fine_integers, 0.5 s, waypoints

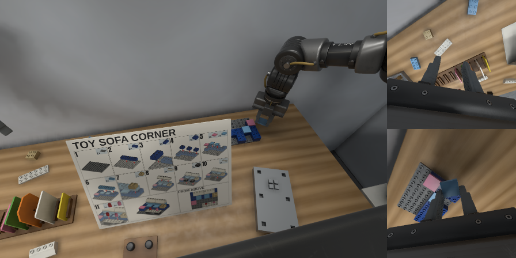R 537 -385 77, 0 0 -100, -65 -76 0, 31. L 547 439 243, 0 0 -100, -66 -75 0, 42. Base. Head -12 52. Camera 123 -16 643, 60 -13 -79, -21 -98 0
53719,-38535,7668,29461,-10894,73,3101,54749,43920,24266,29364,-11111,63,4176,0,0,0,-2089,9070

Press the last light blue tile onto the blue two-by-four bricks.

54345,-28888,7184,23297,-21142,-7,25,54788,43910,24296,29363,-11112,77,4176,-13,0,0,-2082,9070
